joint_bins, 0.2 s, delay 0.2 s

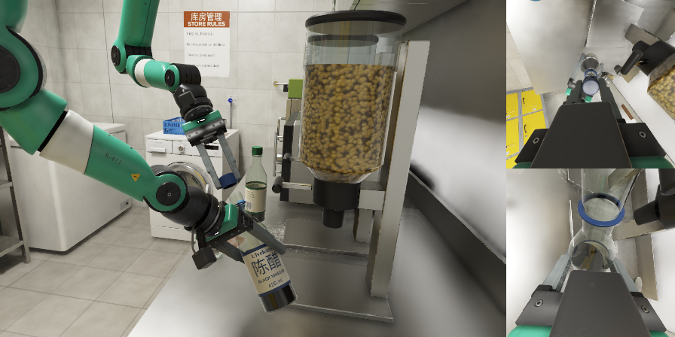R joints -38 -8 63 -3 -6 -49, 270 13 110, 59 46 -66, 79 -17 59, 62. L joints -35 -37 123 2 -47 138, 184 65 238, 50 -38 -78, 86 33 39, 30. Torso joints 593. Base. Camera 331 -521 431, -15 95 -27, 99 17 3

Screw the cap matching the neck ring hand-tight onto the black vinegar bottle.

128 128 128 128 128 128 165 128 132 122 128 130 128 1 128 128 128 128
